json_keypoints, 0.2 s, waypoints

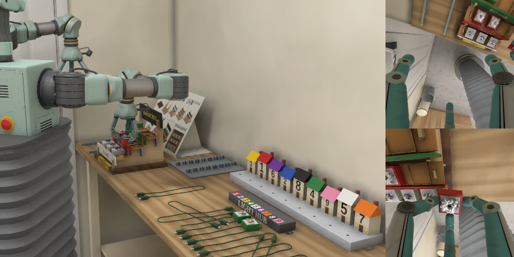R 487 -209 145, 8 10 -99, -99 -11 -9, 40, tips 0 -31 146, 26 18 146, -19 11 144. L 614 70 340, 0 0 -100, 0 -100 0, 142, tips 0 82 147, 71 -41 147, -71 -41 147. Base. Camera -1331 -932 666, 94 23 -24, 24 -97 1
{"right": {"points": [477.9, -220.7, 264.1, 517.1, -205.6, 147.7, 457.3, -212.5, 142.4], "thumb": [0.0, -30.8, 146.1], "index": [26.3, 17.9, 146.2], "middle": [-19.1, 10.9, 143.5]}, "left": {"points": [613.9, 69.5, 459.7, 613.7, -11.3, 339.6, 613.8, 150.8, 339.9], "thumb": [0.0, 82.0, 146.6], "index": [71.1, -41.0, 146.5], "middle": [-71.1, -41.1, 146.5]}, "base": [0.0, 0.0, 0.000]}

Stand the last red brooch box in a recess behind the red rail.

{"right": {"points": [539.0, -211.9, 278.6, 570.0, -196.1, 161.6, 525.3, -203.4, 157.6], "thumb": [0.0, -24.8, 144.4], "index": [20.2, 9.1, 143.2], "middle": [-18.7, 10.8, 143.4]}, "left": {"points": [614.7, 69.7, 459.2, 614.5, -11.1, 339.1, 614.5, 151.0, 339.4]}, "base": [0.1, 0.0, 0.000]}
